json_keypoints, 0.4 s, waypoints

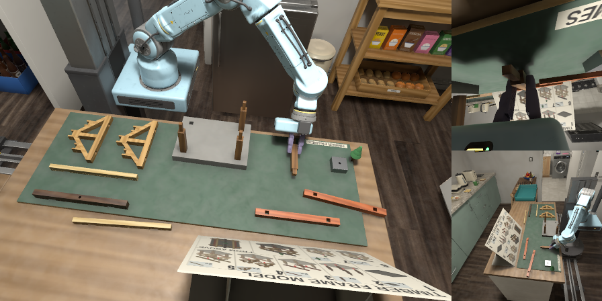R 579 -364 41, 0 -58 -82, 100 -1 0, 17. Camera 396 -907 727, -3 60 -80, 99 11 4
{"arm": {"points": [579.7, -295.3, 139.1, 560.9, -364.3, 41.0, 597.7, -364.6, 41.1]}}

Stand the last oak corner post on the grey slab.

{"arm": {"points": [513.1, -297.0, 238.3, 527.1, -354.9, 133.7, 545.3, -359.4, 140.5]}}
